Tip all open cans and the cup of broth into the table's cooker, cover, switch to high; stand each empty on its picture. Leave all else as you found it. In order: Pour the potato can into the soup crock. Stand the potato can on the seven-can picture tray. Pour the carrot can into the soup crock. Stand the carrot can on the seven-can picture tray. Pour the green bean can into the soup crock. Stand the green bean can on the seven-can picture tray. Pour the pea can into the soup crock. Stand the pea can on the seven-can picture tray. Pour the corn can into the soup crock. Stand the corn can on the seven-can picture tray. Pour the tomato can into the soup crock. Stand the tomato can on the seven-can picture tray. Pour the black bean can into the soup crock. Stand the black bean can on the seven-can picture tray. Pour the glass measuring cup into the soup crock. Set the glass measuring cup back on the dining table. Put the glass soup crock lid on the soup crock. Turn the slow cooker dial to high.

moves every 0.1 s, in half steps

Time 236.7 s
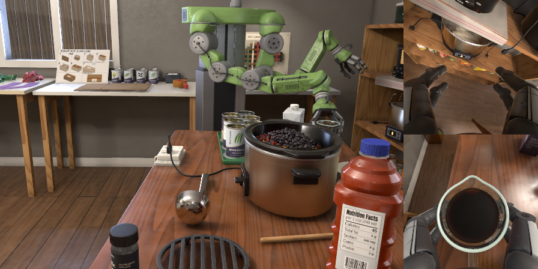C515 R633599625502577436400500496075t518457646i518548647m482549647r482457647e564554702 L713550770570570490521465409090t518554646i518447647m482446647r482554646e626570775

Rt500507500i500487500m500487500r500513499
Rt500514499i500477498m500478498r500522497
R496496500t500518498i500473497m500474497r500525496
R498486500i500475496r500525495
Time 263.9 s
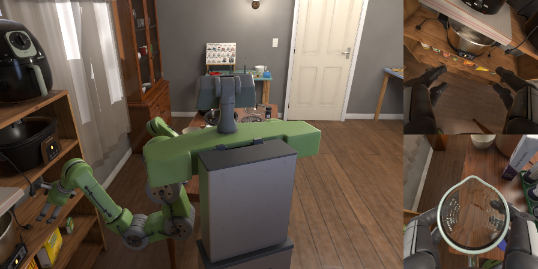C525 R444674592505577564600500492070t518460646i518545647m482546647r482460647e501649509 L349663455431570518489465593090t518554646i518447647m482446647r482554646e435682440

Ri502475497m502474497r502524496
Ri502475497m502474497r502524496
Ri502475497m502474497r502524496
Ri502475497m502474497r502524496
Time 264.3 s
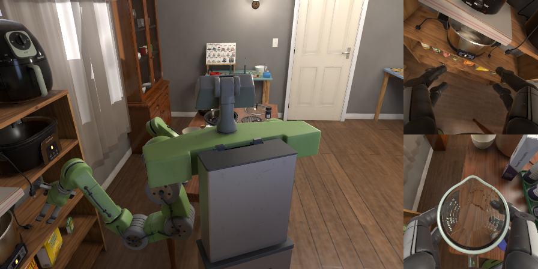C525 R443674592505576564600500492070t518460646i518545647m482546647r482460647e501649509 L348663455431570518489465593090t518554646i518447647m482446647r482554646e435682440

Ri502475497m502474497r502524496
Ri502475497m502474497r502524496
Ri502475497m502474497r502524496
Ri501475497m502474497r501524496
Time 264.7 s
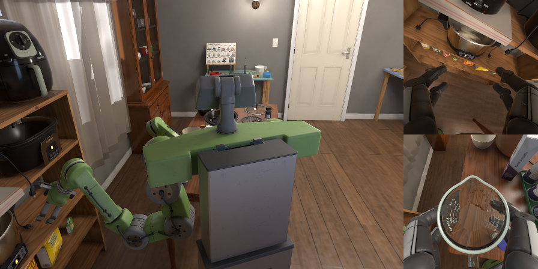C525 R443674592505576564600500492070t518460646i518545647m482546647r482460647e501649509 L349663455431570518489465593090t518554646i518447647m482446647r482554646e435682440

Ri501475497m501474497r501524496
Ri501475497m501474497r501524496
Ri501475497m501474497r501524496
Ri501475497m501474497r501524496
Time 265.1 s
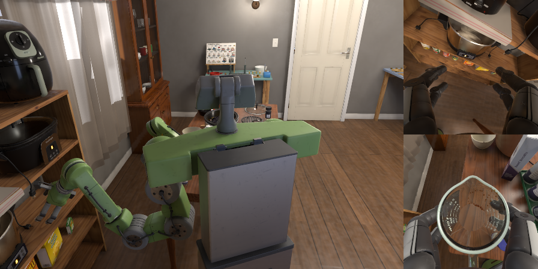C525 R443674592505576564600500492070t518460646i518545647m482546647r482460647e501649509 L349663455431570518489465593090t518554646i518447647m482446647r482554646e435682440

Ri501475497m501474497r501524496
Ri501475497m501474497r501524496
Ri501475497m501474497r501524496
Ri501475497m501474497r501524496
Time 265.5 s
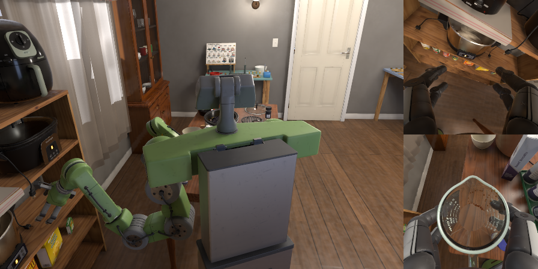C525 R443674592505576564600500492070t518460646i518545647m482546647r482460647e501649509 L349663455431570518489465593090t518554646i518447647m482446647r482554646e435682440

Ri501475497m501474497r501524496
Ri501475497m501474497r501524496
Ri501475497m501474497r501524496
Ri501475497m501474497r501524496
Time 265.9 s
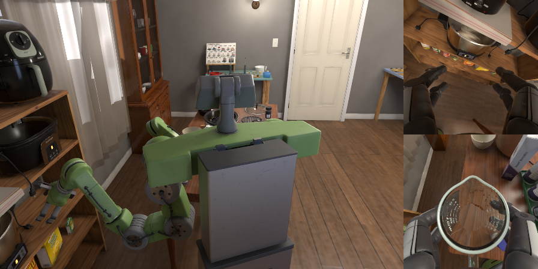C525 R443674592505576564600500492070t518460646i518545647m482546647r482460647e501649509 L349663455431570518489465593090t518554646i518447647m482446647r482554646e435682440

Ri501475497m501474497r501524496
hold
hold
hold
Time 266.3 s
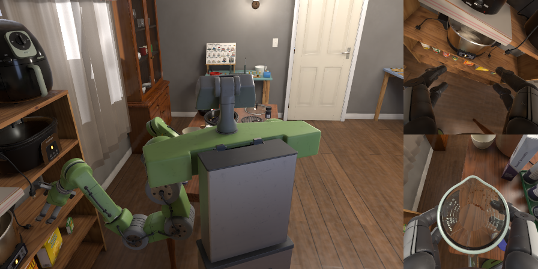C525 R443674592505576564600500492070t518460646i518545647m482546647r482460647e501649509 L349663455431570518489465593090t518554646i518447647m482446647r482554646e435682440

hold
hold
hold
hold
